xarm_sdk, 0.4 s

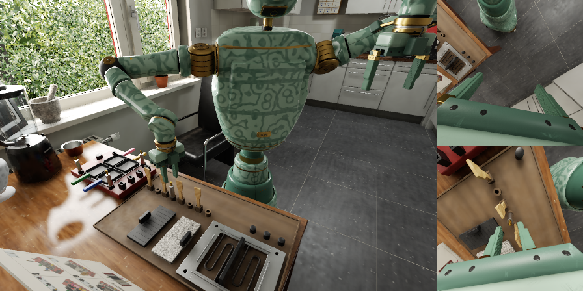R 290 -377 118, 0 -1 -100, -63 78 -1, 32. L 404 232 454, 0 0 -100, 0 100 0, 110. Base. Camera 925 -272 595, -87 9 -49, 11 99 0
right.set_servo_cartesian([290.4, -377.1, 117.8, -179.7, -0.2, -140.9])
right.set_gripper_position(247)
left.set_servo_cartesian([404.2, 232.3, 453.9, -179.8, 0.2, -180.0])
left.set_gripper_position(850)
base.move(0.0, 0.0, 0.0)

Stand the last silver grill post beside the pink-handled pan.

right.set_servo_cartesian([289.4, -376.6, 102.5, -179.7, -0.1, -140.9])
left.set_servo_cartesian([404.2, 232.2, 453.8, -179.8, 0.1, -180.0])
